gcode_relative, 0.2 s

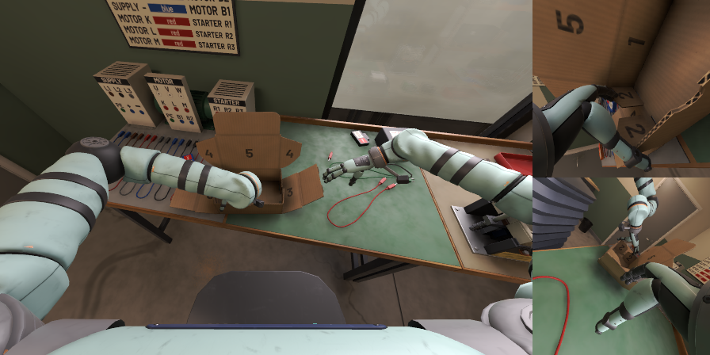R 439 -242 949, 0 24 -97, 0 97 24, 80, tips 13 -7 104, 17 84 105, 3 87 105. L 413 152 918, -8 52 -85, -99 -16 -1, 81, tips 13 21 97, 18 -99 99, 4 -101 99. Base. Head 0 50. Camera 100 -2 1431, 59 0 -81, 0 -100 0

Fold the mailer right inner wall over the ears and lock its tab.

T1 G91 G1 X0.6 Y5.0 Z-9.6 A0.0 B0.0 C0.0 S73.7
T1 M100 (thumb) 0.1 1.5 0.6
T1 M100 (middle) 0.0 -1.2 0.0
